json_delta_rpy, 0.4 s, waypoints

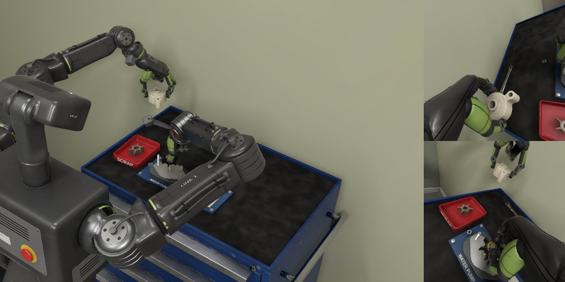R 512 -3 1043, -10 16 -98, 88 48 -1, 7, tips 17 32 106, 18 63 107, 7 44 75, -10 40 66, -21 39 60. L 668 168 1126, 0 -1 -100, -69 73 -1, 54, tips 15 -13 124, 23 -81 125, 6 -82 125, -10 -43 56, -22 -42 51. Base. Camera -595 -804 2111, 69 41 -59, 55 -84 6

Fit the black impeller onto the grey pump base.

{"right": {"position": {"x": -1.6, "y": 0.7, "z": -6.4}, "rotation": {"roll": -0.1, "pitch": 0.1, "yaw": 0.1}, "grip": 0.06, "thumb": {"thumb_x": 0.2, "thumb_y": -0.1, "thumb_z": 0.0}, "index": {"index_x": -0.2, "index_y": 0.0, "index_z": 0.0}, "middle": {"middle_x": 0.0, "middle_y": 0.0, "middle_z": 0.2}, "ring": {"ring_x": 0.0, "ring_y": 0.3, "ring_z": 0.2}, "little": {"little_x": 0.2, "little_y": 0.0, "little_z": 0.1}}, "left": {"position": {"x": -0.2, "y": 0.0, "z": 0.5}, "grip": 0.42, "thumb": {"thumb_x": 1.2, "thumb_y": -22.1, "thumb_z": -3.9}, "index": {"index_x": -1.5, "index_y": 11.8, "index_z": -1.7}, "middle": {"middle_x": 0.6, "middle_y": 11.3, "middle_z": -2.3}, "ring": {"ring_x": -0.3, "ring_y": 0.5, "ring_z": 0.2}, "little": {"little_x": 0.7, "little_y": 0.8, "little_z": 0.9}}, "base": {"forward": 0.0, "left": -0.1, "turn_left": 0.0}}
